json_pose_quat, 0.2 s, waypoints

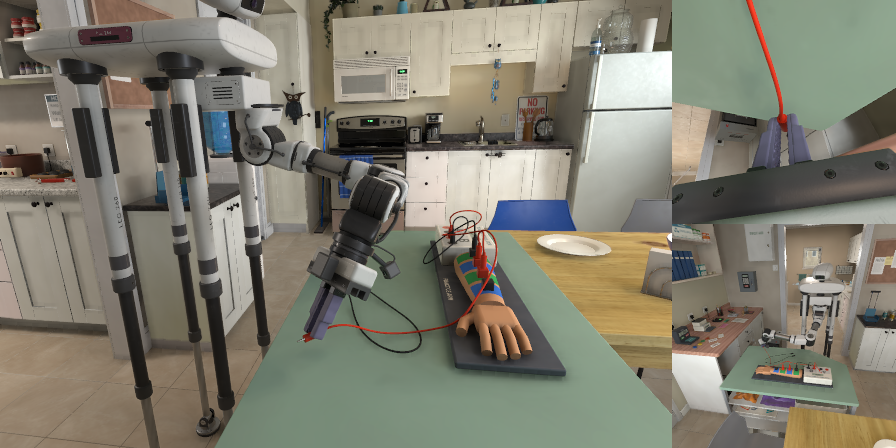R 494 -524 70, -38 -38 -84, 69 -72 1, 10. Base. Camera 625 -1049 392, -17 95 -27, 99 17 -3
{"arm": {"position": [0.494, -0.524, 0.070], "rotation": [0.108, 0.891, 0.358, -0.257], "gripper": 0.010}, "base": [0.000, 0.000, 0.000]}

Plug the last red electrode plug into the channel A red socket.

{"arm": {"position": [0.535, -0.429, 0.124], "rotation": [0.049, 0.945, 0.288, -0.148], "gripper": 0.000}, "base": [0.001, 0.000, 0.000]}
